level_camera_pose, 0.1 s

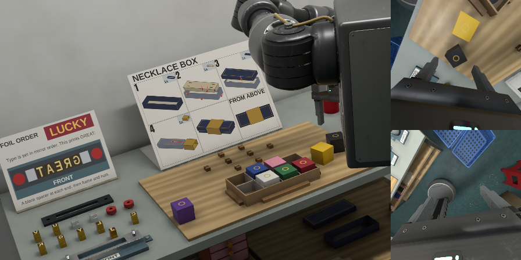R 820 452 1356, 0 100 0, 99 0 -15, 110. L 278 741 1570, 0 100 0, -77 0 64, 80. Base. Camera 832, -6 41 91, 99 16 0
R705613589500600500599500485110 L570685643500600500423500564080 B500500500

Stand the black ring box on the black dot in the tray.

L569687642
